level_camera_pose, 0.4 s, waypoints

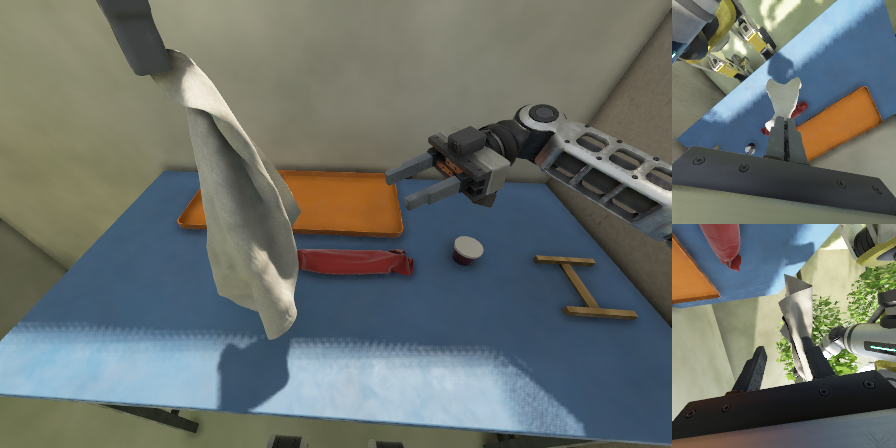R 97 222 294, -92 26 -31, 32 0 -95, 50. L -115 33 181, 0 100 0, -60 0 80, 3. Base. Camera 460, 0 71 70, 100 0 0
R524556323408526469532500405050 L471508295500600500440500580003 B500500500

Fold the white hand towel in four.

R516556323414525455547506412037 L471508295500600500440500580005
